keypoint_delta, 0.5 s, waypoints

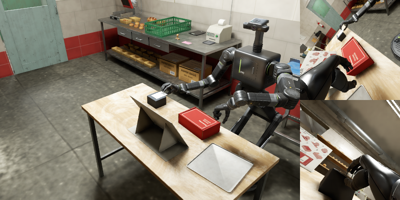R 86 978 1798, -76 30 -57, -24 -95 -18, 20, tips 15 29 124, 21 64 125, 4 65 125, -13 65 121, -28 67 109. L 408 896 1271, -12 99 -9, 58 0 -82, 34, tips 15 -23 125, 24 -72 125, 6 -71 125, -10 -40 66, -21 -39 59. Base. Camera 1879, -2 50 86, 100 4 0

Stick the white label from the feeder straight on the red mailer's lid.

R494499496502506501499497500t500500500i500500500m500500499l500500500 L501500500496500504502499497t500500500i500500499m500500500r500500500l500500500 B500500500
